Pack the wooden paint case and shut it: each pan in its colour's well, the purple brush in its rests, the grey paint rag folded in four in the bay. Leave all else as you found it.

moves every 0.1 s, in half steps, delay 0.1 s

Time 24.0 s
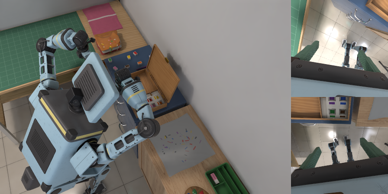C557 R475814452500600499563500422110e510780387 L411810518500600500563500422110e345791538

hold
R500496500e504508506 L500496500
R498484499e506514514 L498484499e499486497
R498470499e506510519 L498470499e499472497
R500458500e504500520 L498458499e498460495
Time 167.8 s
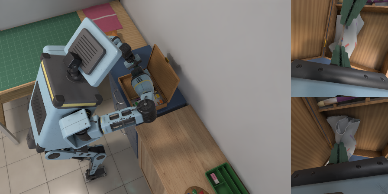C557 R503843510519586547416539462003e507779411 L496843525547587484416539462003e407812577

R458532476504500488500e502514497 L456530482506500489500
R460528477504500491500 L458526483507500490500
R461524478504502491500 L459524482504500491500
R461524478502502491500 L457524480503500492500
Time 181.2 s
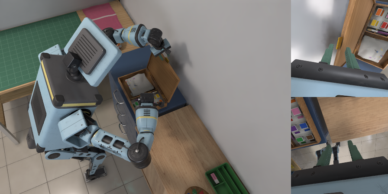C557 R507829425500600500541500409046e499773349 L537791515534593516416537461040e450766533

L501502498
L510520497
L518542496
L520550500
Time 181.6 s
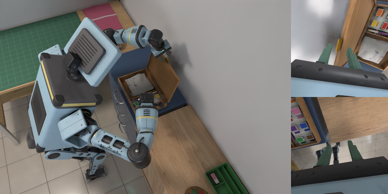C557 R507829425500600500541500409046e499773349 L538795515534593516416537461042e450767532

L514544501
L495526496500500497500
L474506488
L456492482502500497500
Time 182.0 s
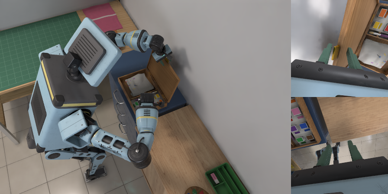C557 R507829425500600500541500409046e499773349 L539802514535592516416538461042e451773533

L444488475502500497500e479494544
L439492472501500496500e476492545
L439494472e480498537
L439498472501500498500
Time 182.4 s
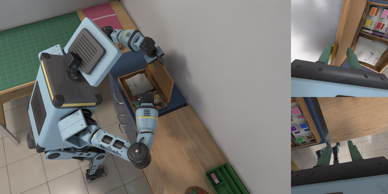C557 R507829426500600500541500409046e499773349 L526800509538591517417542462042e446772543

L440502473502500497500
L446508475502500497500
L456510479500500497500
L474506488
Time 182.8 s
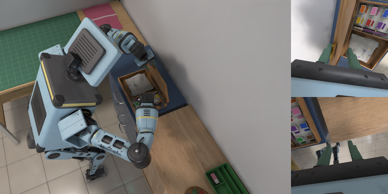C557 R507829426500600500541500409046e499773349 L514801503541590518419544463042e443773549

L492502497
hold
hold
hold
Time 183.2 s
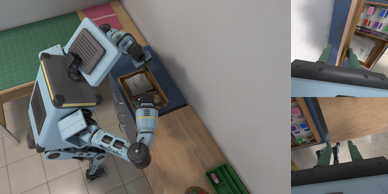C557 R507829426500600500541500409046e499773349 L512802502541590518419544462042e442774550

L483506492501500498540
L465516484504500495540
L452530477504500495540
L446540475502500494540e493514512
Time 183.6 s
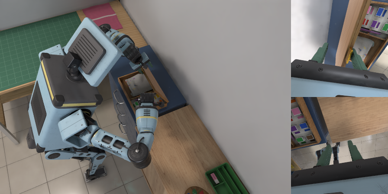C557 R507829426500600500541500409046e499773349 L506804500543588519420547463069e442775551

L448546476502500494534e492514514
L450552477e497518508
L452558477501500498500e498504503
L457562478502500497500e500502500
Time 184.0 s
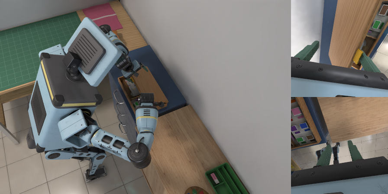C557 R507829426500600500541500409046e499773349 L495815494546587520421550464110e440779554

L462564481501500496500
L465568484500500497500
L471570488501500498500
L478568489
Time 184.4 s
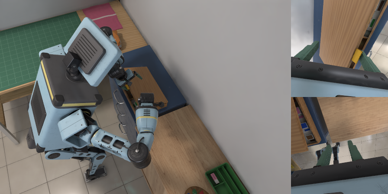C557 R507829426500600500541500409046e499773349 L486830491548585521423553464110e441783554

L485560494
L491552496
L494542498e501518498
L497534498
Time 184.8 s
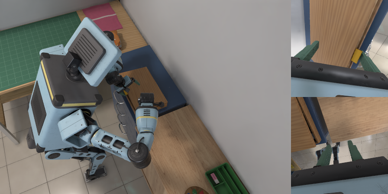C557 R507829426500600500541500409046e499773349 L483843489548585522423553465110e442791553

L498522499
L498514499
L500508500
L500508500
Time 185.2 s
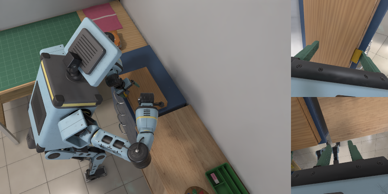C557 R507829426500600500541500409046e499773349 L483847489548585522423553465110e442794553

L500508500
L500508500
L500506500
L500506500
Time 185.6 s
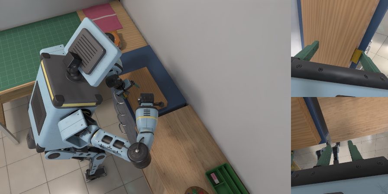C557 R507829426500600500541500409046e499773349 L483849489548585522423553465110e442795553

L500508500
L500508500
L500504500
hold
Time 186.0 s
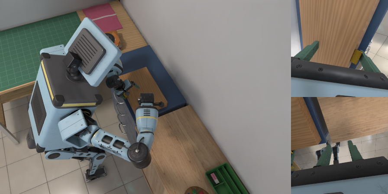C557 R507829426500600500541500409046e499773349 L483851489548585522423553464110e442796553

hold
L489486494
L479472492
L476464499499500502500
L477460510498500506500
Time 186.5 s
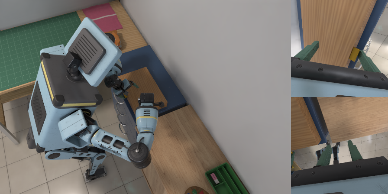C557 R507829426500600500541500409046e499773349 L481848488548585522423553464110e442794553

L480448527496500512500
L480438540494500515500
L478432549492500517500e454456551
L477432550491500518500e450458550
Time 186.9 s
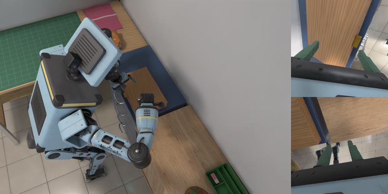C557 R507829426500600500541500409046e499773349 L476836493542589519419546463110e437788559

L478432549491500518500e453464540
L481436548492500517500
L485450536495500514500
L489466524496498509500
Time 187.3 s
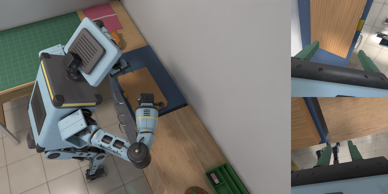C557 R507829426500600500541500409046e499773349 L471821504529595513414532461110e426780569

L495484514
hold
L500500500502500501500
hold
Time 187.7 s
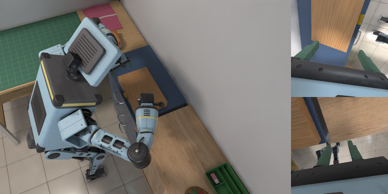C557 R507829426500600500541500409046e499773349 L469817508525596511413528459110e423778571

hold
hold
hold
hold
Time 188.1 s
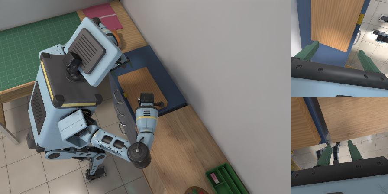C557 R507829426500600500541500409046e499773349 L469817508525596511413527460110e423778571

hold
hold
hold
hold
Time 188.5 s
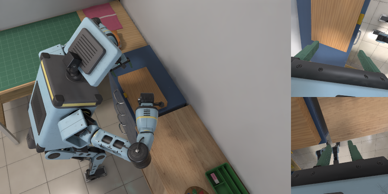C557 R507829426500600500541500409046e499773349 L469817508525596511413527460110e423778571

hold
hold
hold
hold
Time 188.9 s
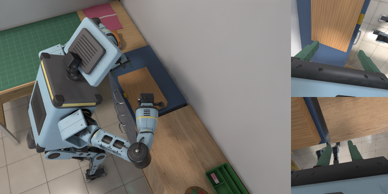C557 R507829426500600500541500409046e499773349 L469817508525596511413527460110e423778571

done
